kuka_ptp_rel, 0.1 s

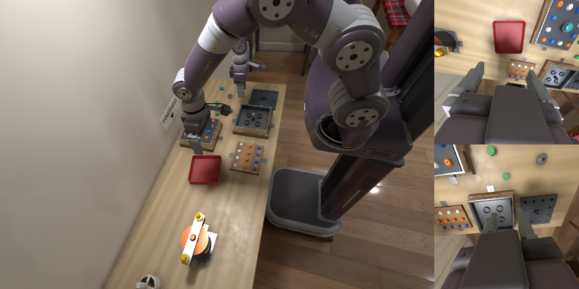R joints -11 30 26 105 0 20 7, 406 -119 154, -1 0 -100, 7 -100 0, 44. L joints 7 24 20 97 0 39 -7, 457 238 244, 0 0 -100, 0 -100 0, 94. Torso joints 800. Base. Camera 226 624 800, 26 -54 -80, -95 -27 -12

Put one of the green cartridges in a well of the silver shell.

R: PTP_REL {A1 0.58, A2 4.67, A3 -0.09, A4 -4.28, A5 0.09, A6 -0.60, A7 -1.47}
